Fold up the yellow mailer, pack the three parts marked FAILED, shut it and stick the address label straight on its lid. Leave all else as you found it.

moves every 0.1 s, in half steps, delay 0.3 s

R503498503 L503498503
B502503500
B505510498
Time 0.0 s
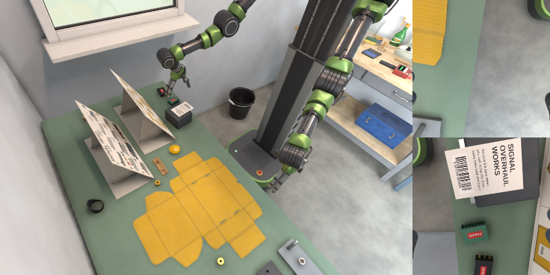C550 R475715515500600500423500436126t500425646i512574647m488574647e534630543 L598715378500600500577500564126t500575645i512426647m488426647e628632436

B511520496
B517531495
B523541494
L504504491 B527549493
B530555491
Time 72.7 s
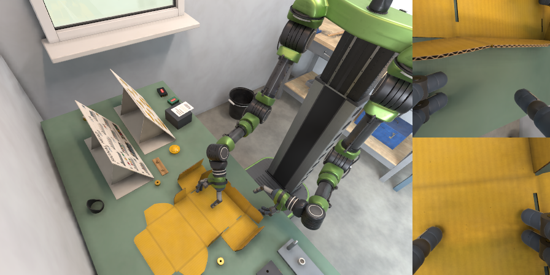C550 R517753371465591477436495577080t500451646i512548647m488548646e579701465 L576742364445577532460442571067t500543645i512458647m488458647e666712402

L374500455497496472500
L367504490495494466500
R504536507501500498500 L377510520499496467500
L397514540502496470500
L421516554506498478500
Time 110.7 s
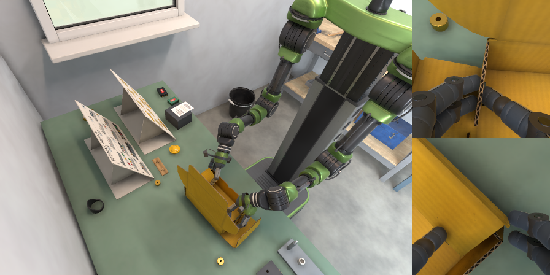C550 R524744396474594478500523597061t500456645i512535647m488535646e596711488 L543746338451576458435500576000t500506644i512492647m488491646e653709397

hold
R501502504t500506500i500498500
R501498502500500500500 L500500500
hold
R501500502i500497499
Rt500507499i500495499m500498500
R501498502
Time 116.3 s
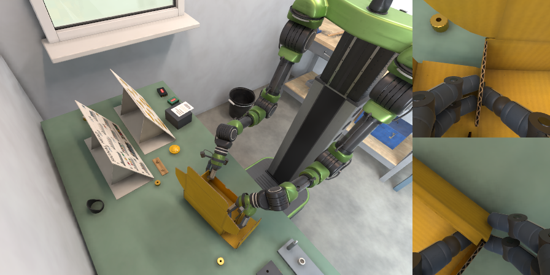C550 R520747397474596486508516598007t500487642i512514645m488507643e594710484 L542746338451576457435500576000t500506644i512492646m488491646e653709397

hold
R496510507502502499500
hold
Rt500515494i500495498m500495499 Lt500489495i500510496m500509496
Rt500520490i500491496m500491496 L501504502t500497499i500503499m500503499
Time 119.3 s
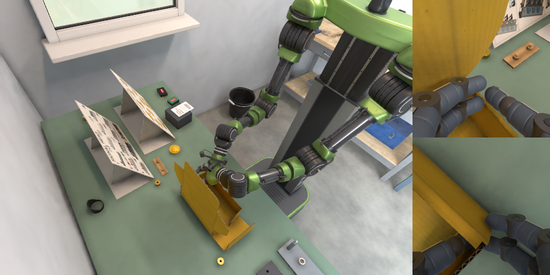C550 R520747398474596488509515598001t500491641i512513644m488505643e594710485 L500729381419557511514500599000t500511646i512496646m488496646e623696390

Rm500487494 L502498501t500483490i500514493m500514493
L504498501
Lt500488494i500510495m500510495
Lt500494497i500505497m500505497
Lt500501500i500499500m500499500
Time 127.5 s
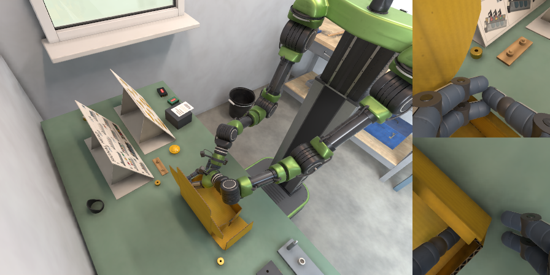C550 R520748398474596488509515598040t500471645i512528647m488528647e594710485 L496734382419555521526502597000t500510644i512498646m488502640e614689386

L582408488t500512500i500486500m500478503
R507492502 L612418476501498502500t500517500i500481500m500480501
R507474504 L609444460508492498500t500523500i500475500m500477500
R507452504 L590470449515482494500t500525500i500473500m500476499
R507422504 L569490440520478490500t500527500i500472500m500474499
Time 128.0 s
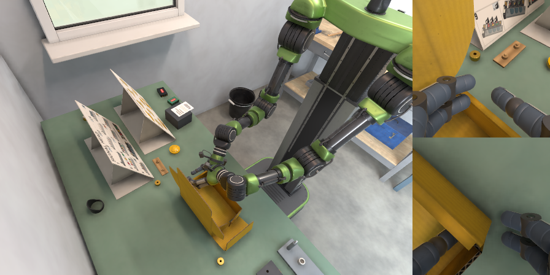C550 R519748398474596488510515598040t500471645i512528647m488528647e594710485 L503725382420556521526501597023t500522645i512483647m488479647e621695388

R506398498502496499500 L562500436522476490500t500527499i500477500m500479500
R500396477505476505500 L558498431520476490500t500519498
R492410448512454513500 L558498431519478493500t500505499i500494499
R479450413513440519500 L561502434516480491500m500499499
R467490385512434522500 L563508435514484492500t500501500
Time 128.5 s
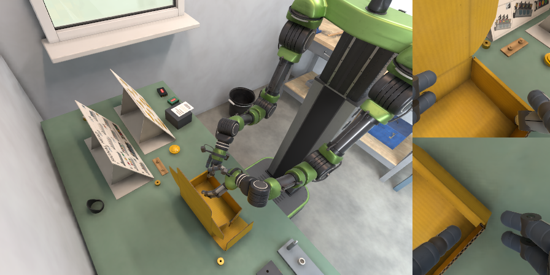C550 R520736398474596488508515599039t500471645i512528647m488528647e593710484 L518719371420557517515491598098t500560646i512444647m488444647e634701388

R461534372509436518500t500496501 L565512435512486491500
R460566372509440516500t500495501 L566510439512488491500t500510499
R470596388510440514500t500494501 L563506440510488491500t500516498
R481618414512442515500 L557500435511486493500t500513497
R488610447509456512500t500499500 L557498433512486493500t500503499
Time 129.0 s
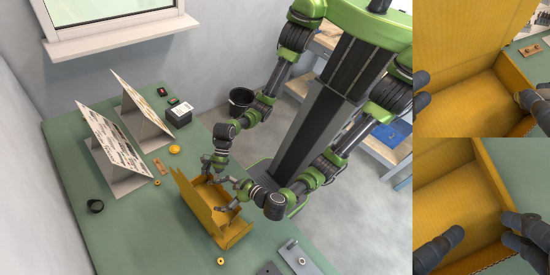C550 R516733382467593485469505595037t500474646i512528647m488528647e584705473 L529718357420559513500478598092t500550647i512441646m488441646e640703385

R495586472t500501499 L557498433513484494500
R500558492501488504500t500502499 L556500431514484492500t500497501
R504540499 L558502431514482492500t500497501
R503526503 L558504431514482492500
R503524503 L557508433514480492500
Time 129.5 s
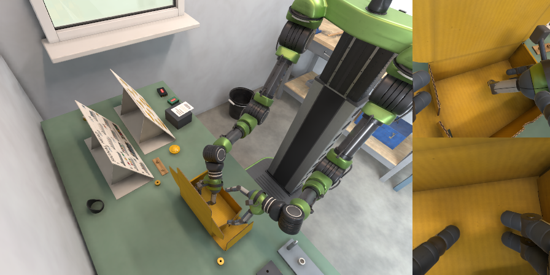C550 R512751368465592481442495582041t500470646i512528647m488528647e576698461 L540719345422562511490471595105t500563645i512441646m488441646e645704383

R503524503 L554512432516480491500t500499500
Rm500500502 L552518432518478491500
L549526435522474490500
Rt500502500i500498500m500500502 L545536443524472489500
Rt500505499i500496499m500498501 L533550460525470487500
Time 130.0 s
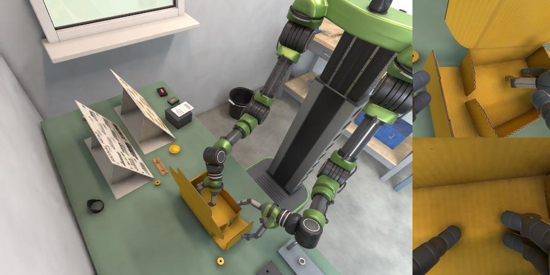C550 R512753368464591480441495581040t500471645i512528647m488528645e576698460 L551720332424565508477462590102t500560646i512441646m488441646e648704380

Rt500508499i500494499m500495501 L520564480527468486500
L499570502525470487500
Rt500502500i500499500m500496501 L485570521522472488500
Rt500498500i500501500 L483552523
Rt500496501i500503501
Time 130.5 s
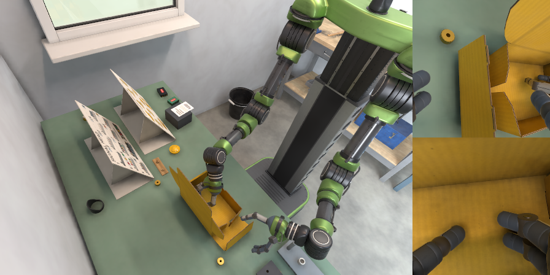C550 R512753368464591481441494581032t500477644i512524646m488528644e576698460 L558728323428569505458451576101t500560646i512441646m488441646e651704378

Rt500496501m500498502 L494512508
Rt500496501i500503500m500499502 L499504504502498499500
Rt500495501i500502500
L500500500
Rm500500502 L498502501
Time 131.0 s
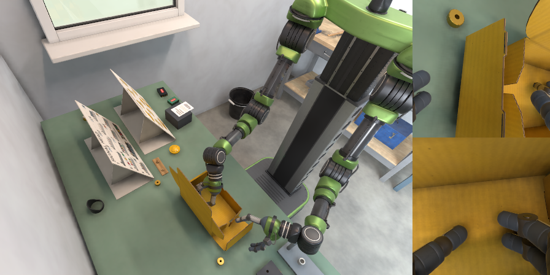C550 R512753368464591481441494581032t500477644i512525646m488527644e576698460 L555736326431572504449447568101t500560646i512441646m488441646e652706382

Ri500501500 L491516506
Rt500496501 L485530512500498500500
L477542523
L475544530
L471538537501500502500
L469528539503500503500
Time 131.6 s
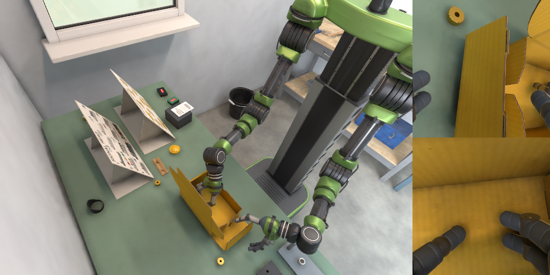C550 R512753368464591480441494581034t500476644i512527646m488528644e576698460 L555738326431572504448447567101t500560646i512441646m488441646e652706383

L466514542506500507500
L466500544511500510500t500503500i500497500m500497500
L472480536513500511500
L481460528516500512500t500502500
L485444521518500514500
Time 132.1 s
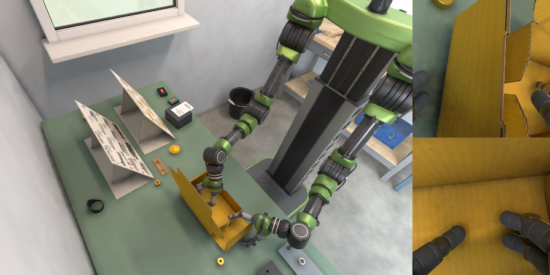C550 R512753368464591480441494581035t500476644i512527646m488528644e576698460 L549745333429571504449445566101t500560646i512441646m488441646e652707386

L483436521519500516500
L478440527519500516500
L473446532518500514500t500498500m500502500
L471462539516500512500t500495501i500505501m500505501
L469476539513500509500t500490502i500509502m500511502
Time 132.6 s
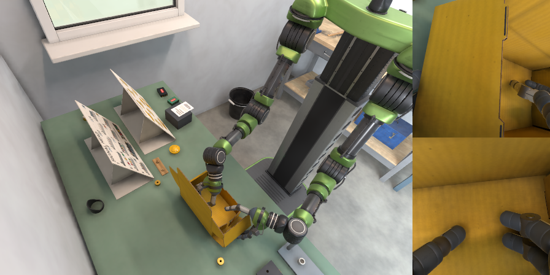C550 R512753368464591480441494581035t500476644i512527646m488528644e576698460 L545738338424565511453435560107t500563646i512437646m488439646e652707387

L475492531508500508500t500485502i500513502m500515503
L483502521t500488501m500514502
L490508511t500497500i500502500m500507501
L495508503t500502499i500500499m500506500
L497510503i500499499m500505500
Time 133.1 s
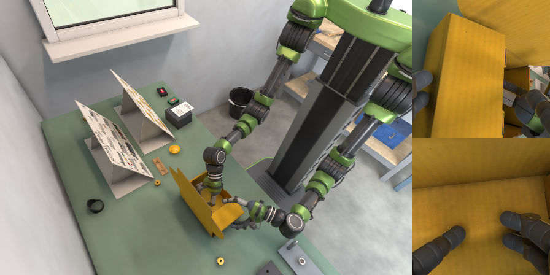C550 R512753368464591480441494581035t500476644i512527646m488528644e576698460 L540730345420558517458426553092t500553647i512445648m488441647e651707388

L497512503t500502499m500505500
L495514505
L495514505
hold
L495510505
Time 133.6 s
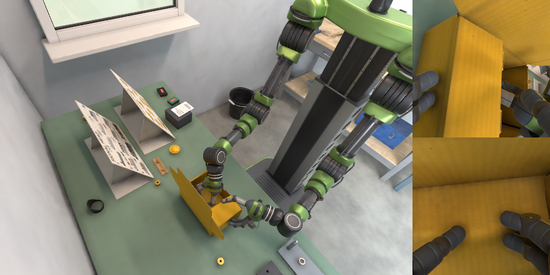C550 R512753368464591480441494581035t500476644i512527646m488528644e576698460 L539731346419557517459426553085t500550647i512449647m488446647e651707389

hold
hold
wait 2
L495510505
L495512505
L495514505
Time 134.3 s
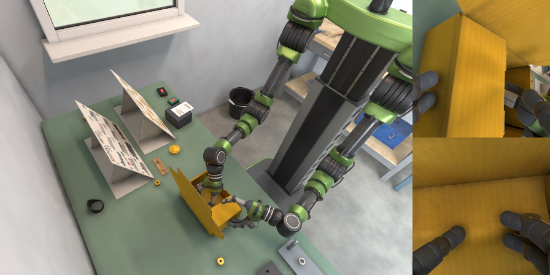C550 R512753368464591480441494581035t500476644i512527646m488529644e576698460 L539733346419557516459426553086t500551646i512449647m488446646e651707389

L495516505
hold
L497514505
L499514504503498503500
L501514502
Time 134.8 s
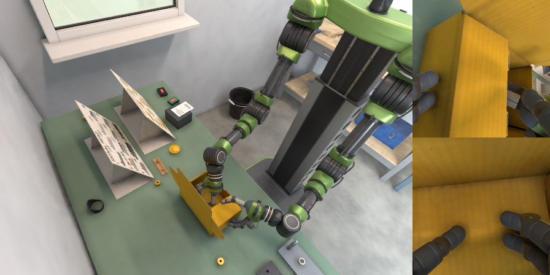C550 R512753368464591480441494581035t500475644i512527646m488529644e576698460 L539734346419557516459426554086t500551646i512449647m488446646e651707388

L501514502
L501514502
L501514502501498502500
L502512499
L502512499501498502500
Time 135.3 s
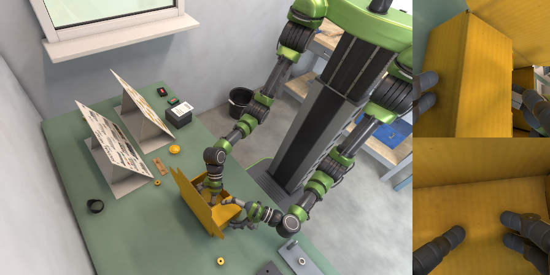C550 R512753368464591480441494581035t500475644i512527646m488528644e576698460 L539735345419556516459426553086t500551646i512449647m488447646e651707389

L502512499501498502500
L501512502491496496500t500497499i500503499m500505500
L499514504477494490500
L498514507462492481500t500496500i500504500m500505500
L496514509450492474500t500495500i500505500m500507500
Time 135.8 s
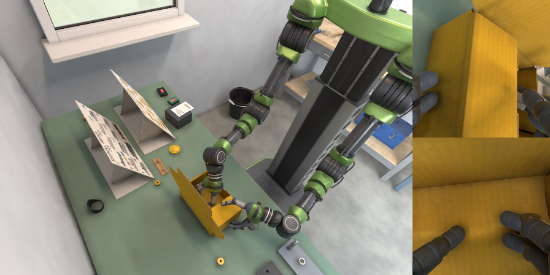C550 R512753368464591480441494581035t500475644i512527646m488528644e576698460 L539737345418555515459426553085t500551646i512449647m488448647e652708389

L494514510445492471500t500495500i500505500m500507500
L496514507443492472500t500495500i500505500m500506500
L497514505441494474500t500495500i500505500m500507500
L499514504441494474500t500495500i500505500m500506500
L499514502444496476500t500495499i500505499m500506499
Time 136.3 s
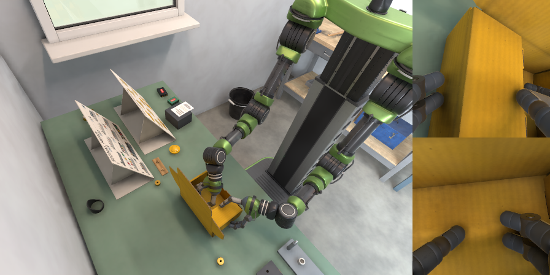C550 R512753368464591480441494581035t500475644i512527646m488528644e576698460 L539740346426567495448448568071t500544646i512456647m488455647e654709393

L501514502449496479500t500495499i500505499m500506499
L500514500451496480500t500495500i500505500m500506500
L504516499456498481500t500495500i500505500m500506500
L503516497459498484500t500495500i500505500m500505500
L505516497466500488500t500495500i500505500m500505500
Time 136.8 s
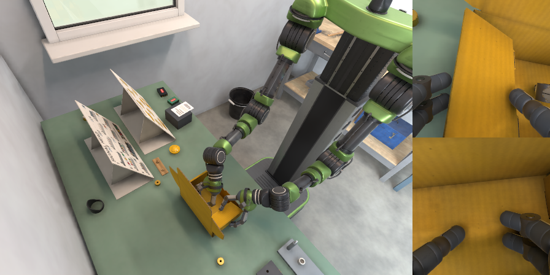C550 R512753368464591480441494581035t500475644i512527646m488528644e576698460 L539743346438571467440484578056t500536645i512463646m488464646e656710398

L507516494474500495500t500495499
L508518490486500502500
L507516486502500514500
L508514483517500524500
L507512481527500532500t500494500i500503500m500503500
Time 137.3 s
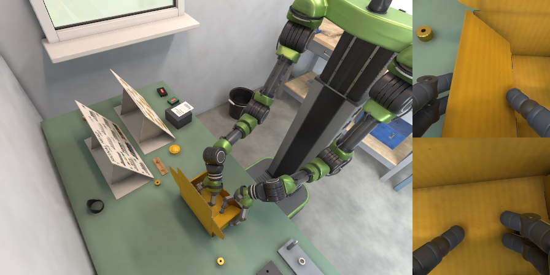C550 R512753368464591480441495581036t500475644i512527646m488528644e576698460 L540745345444566450439508579047t500534645i512469646m488470646e657710401

L506508484524500527500t500494500
hold
Lt500493499i500503500m500503500
Lt500492498i500504499m500504499
Lt500491498i500505499m500505499
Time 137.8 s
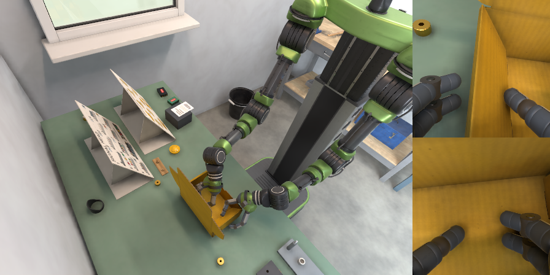C550 R512753368464591480441494581036t500475644i512527646m488528644e576698460 L541747343434562456439491579041t500531645i512472646m488473646e659711401

L499500498t500491498i500505499m500505499
Lt500491498i500505499m500505499
Lt500491498i500505499m500505499
R500500500500500500500 L502500499500500500500t500490498i500505499m500505499
Lt500490497i500505499m500505499
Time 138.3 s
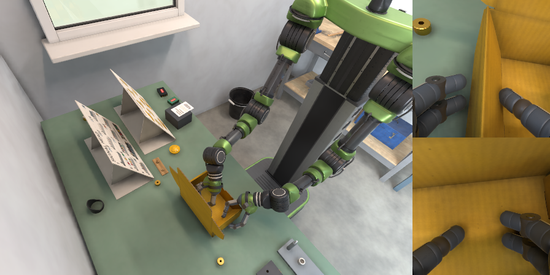C550 R512753368464591480441494581036t500475644i512527646m488528644e576698460 L541748343433561457439489579028t500524644i512478645m488480645e660711401

Lt500489497i500505499m500505499
L502498499t500489497i500505499m500507499
Lt500489497i500505499m500509498
L501498502500500500500t500492498i500504500m500508499
R503506505 L499496504494500493500t500491497i500505499m500508498
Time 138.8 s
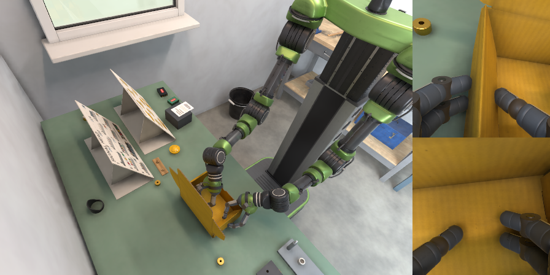C550 R512753367464591480441494581036t500473645i512527646m488525645e576698460 L541748342433561457439489579020t500520644i512483644m488482645e660711401

R506510507t500499500i500501500 L500492508486500485500t500489496i500506498m500510497
R508514506498500499500m500503502 L499490511480500479500t500490497i500505499m500509498
R510518508m500504502 L499488513476500473500t500491497
R509520510 L498490509486500485500t500490497i500507498m500509497
Rt500498500 L501496502502500501500t500489496i500510496m500511496
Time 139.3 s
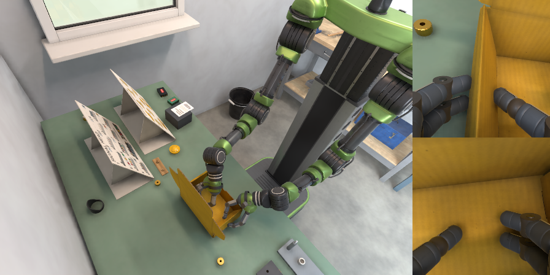C550 R512753367464591480441494581037t500472645i512527646m488526645e576698460 L541748343436562455439495579019t500519644i512483645m488482645e660711402

Rt500498501m500503503 L500500494518500520500t500488496i500512496
R508522508m500504503 L503502489526500528500t500487495i500513495m500513495
Rt500498501 L502502491521500523500
Rt500499500 L500498494i500511496m500513495
Rt500501500m500505503 Li500509497
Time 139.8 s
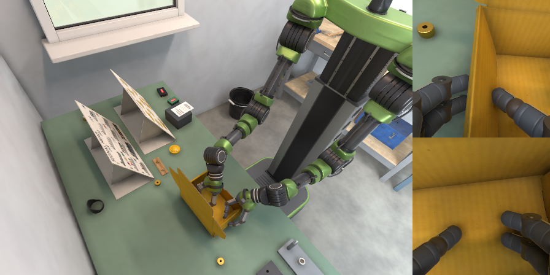C550 R512753368463591479441495581039t500471646i512528646m488527645e577698461 L541747343437563454439496579018t500518644i512483645m488483646e660711402

hold
hold
Rm500506503
R506518509t500498500i500502500m500508503 Lt500483493i500511496m500516494
R504500507499500498500 Lt500477489i500516493m500520492
R501478504t500505500i500495500m500498502 Lt500476488i500517493m500521491
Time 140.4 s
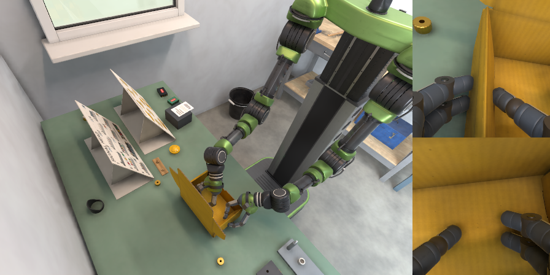C550 R513753367463590479441494580039t500471646i512528646m488527646e577698461 L541748343433561458439488578016t500518644i512485645m488483645e660711401

R501446504t500505500i500495500m500496501 Lt500476488i500517493m500521491
R499414502498500501500t500505500m500494499 Lm500521491
R501390502t500505500i500495500m500492499 Lm500520492
R504390499496496501500t500505500m500493499 Lt500477489
R514416484487478506500t500505500i500496500m500494500
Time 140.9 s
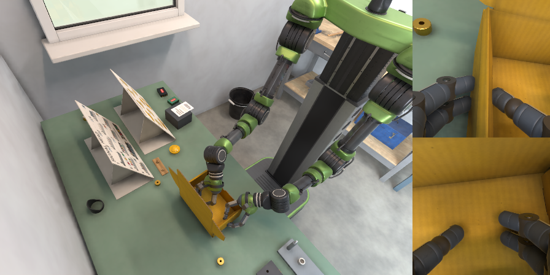C550 R513749368463591479441494580034t500474646i512525646m488525648e577699461 L541747342433561458439488578012t500516643i512487644m488486644e660711401

R526448466475458509500t500505500i500496500m500495500 L502500501
R541474444468442513500t500505500i500496500m500495500
R553484426462434514500t500505500i500496500m500495500
R562486413460432515500t500505500i500496500m500495500
R565488404460430515500t500505500i500496500m500495500
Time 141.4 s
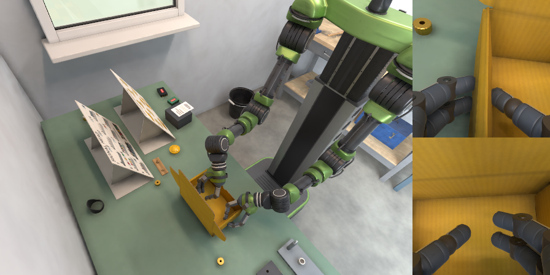C550 R515733364464588468431498573019t500482646i512519646m488516647e576698461 L541747342433561458439488578012t500516643i512487644m488487644e660711401

R565488404460430515500t500505500i500496500m500495500
R562488407460428515500t500505500i500496500m500494500
R554490417460428515500t500506500i500496500m500494500
R544490432462434512500t500505500i500495500
R529490455472452510500i500495500
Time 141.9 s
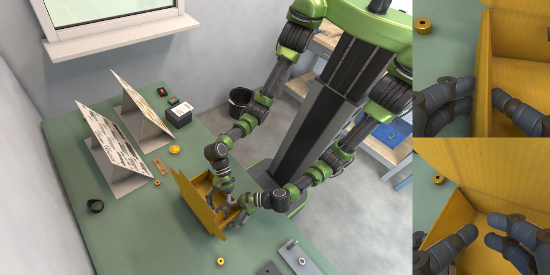C550 R527731345481571432405503531004t500490646i512513646m488508647e574695457 L541747342433561458439488578011t500516643i512487644m488487644e660711401

Ri500495500
Ri500495500
R504496501496496501500t500504498i500498499m500496498
Rt500510495i500495497m500492496
Rt500515492i500491495m500488494
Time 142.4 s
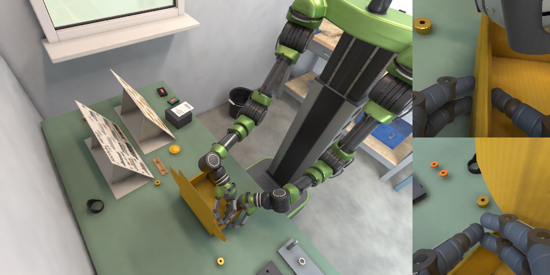C550 R533729335499558418400500502000t500494646i512507647m488505647e569688450 L541748342433561458439488578011t500516643i512487644m488487644e660711402

Rt500514492m500488494
Rt500508496i500495498m500493497
R501498502t500501500i500501500m500498499
R501498504t500499500m500499499 L501496502
R499498504
Rm500498499
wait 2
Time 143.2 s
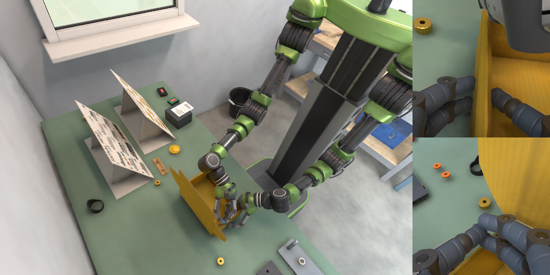C550 R533729335500557418400500501000t500496644i512506645m488504646e569688450 L541747342433561458439488578011t500516643i512488644m488487644e660711402

R502500501
R508508500500498500500
R515516500500496500500
R513520501
R509522502500496500500
R503522503
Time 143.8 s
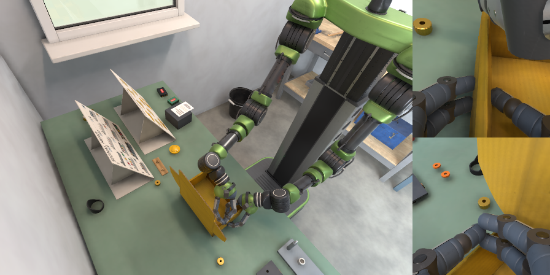C550 R533729336500557418400500501000t500496644i512506645m488504646e569688450 L541747342433561458439488578011t500516643i512488644m488487644e660711401

R499522504 L501496502
R498524509m500499500
R496528509
R497532511m500501501
R497536511m500502501
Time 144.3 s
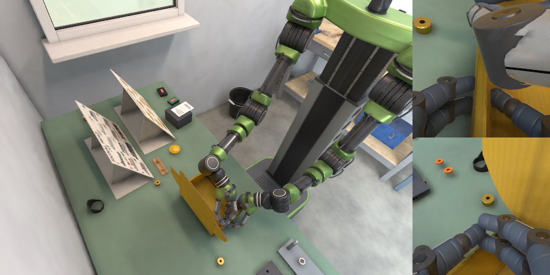C550 R535732335502557418400500498000t500496644i512506645m488502645e568687449 L541748343433561458439488578010t500515643i512488644m488487644e660711401

Rt500501499m500503502 Lt500479490i500517492m500520491
hold
R504534507m500504503
Lt500481491i500517492m500520491
Rm500505503
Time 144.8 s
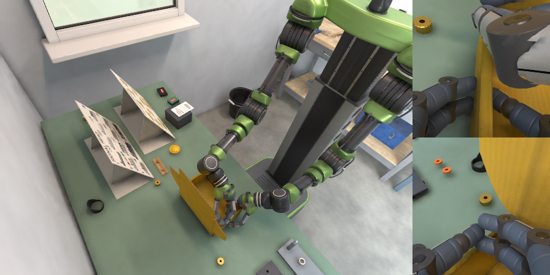C550 R533733336501555417400499498000t500494644i512506645m488500643e567687449 L541748343433561458439488578005t500512642i512490644m488489644e660711401

Rt500501499
R507538504 L499492502
R507542504t500501500m500505504
R509546504t500501500
R510548506t500501500
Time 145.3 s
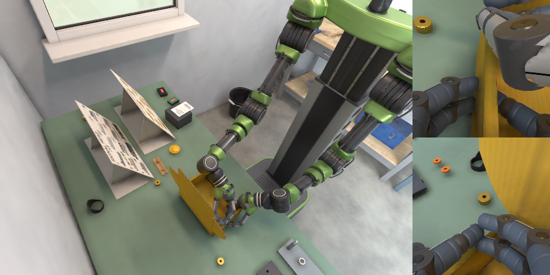C550 R533733336501556417400499498000t500494644i512506645m488500642e567687449 L541748342433561458439488578003t500511643i512491643m488490644e660711401

R510550506m500507505
hold
Rt500501499
hold
Rm500508505
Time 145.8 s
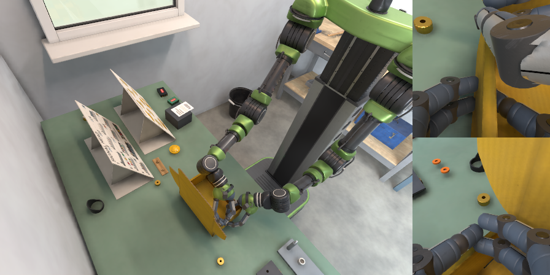C550 R533734336501555417400499498000t500493644i512506645m488498641e567686448 L541748342433561457439488578003t500511643i512491644m488489644e660711401

Rt500501500
Rt500501500
R512546507t500501500
R512548507t500500499m500508506
Rt500499500
